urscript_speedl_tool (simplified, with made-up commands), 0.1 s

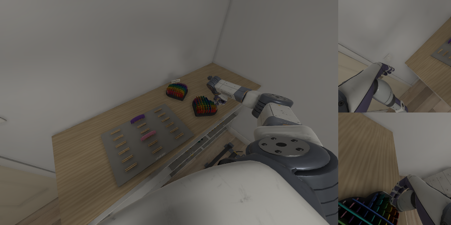R 362 621 606, -8 100 1, 99 8 14, 0, tips 16 40 124, 21 52 122, 5 52 123, -10 41 67, -21 38 63. L -596 198 -29, 0 100 0, 44 0 -90, 96, tips 15 12 123, 21 -106 124, 4 -106 125, -13 -107 122, -28 -104 102. Base. Head -26 50. Camera 687, 0 77 64, 100 0 0

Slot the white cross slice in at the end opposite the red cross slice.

right: speedl(in_tool([0.000, 0.000, 0.000, 0.00, 0.00, 0.00]), a=5)
right: rq_move(255)
right: set_thumb([-0.011, -0.077, 0.019])
right: set_index([0.002, 0.048, 0.015])
right: set_middle([0.001, 0.040, 0.012])
right: set_ring([0.000, 0.000, 0.000])
right: set_little([0.000, 0.000, 0.000])
left: speedl(in_tool([0.000, 0.000, 0.000, 0.00, 0.00, 0.00]), a=5)
left: rq_move(0)
left: set_thumb([0.000, 0.000, 0.000])
left: set_index([0.000, 0.000, 0.000])
left: set_middle([0.000, 0.000, 0.000])
left: set_ring([0.000, 0.000, 0.000])
left: set_little([0.000, 0.000, 0.000])
set_base([0.000, 0.000, 0.00])
set_head([0.00, 0.00])
